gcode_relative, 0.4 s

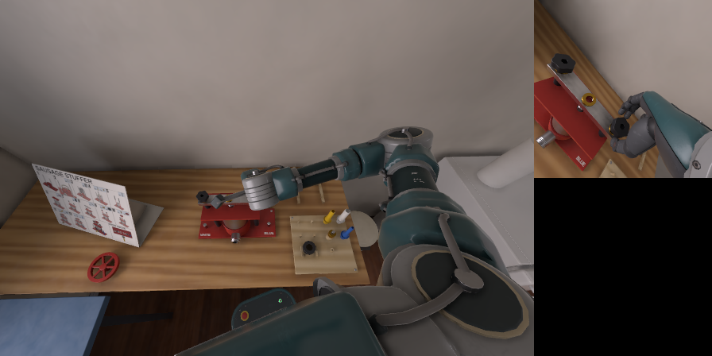R 435 -84 278, 1 -5 -100, 100 -4 2, 45, tips 15 17 124, 24 77 125, 6 77 125, -10 41 64, -21 39 57. Base. Camera 121 -27 838, 53 -18 -83, -33 -94 0

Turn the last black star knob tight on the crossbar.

G91 G1 X-1.7 Y-0.9 Z-1.0 A0.2 B0.5 C41.9 S45.7
M100 (ring) 0.0 0.0 2.3
M100 (little) -0.2 -0.1 1.2
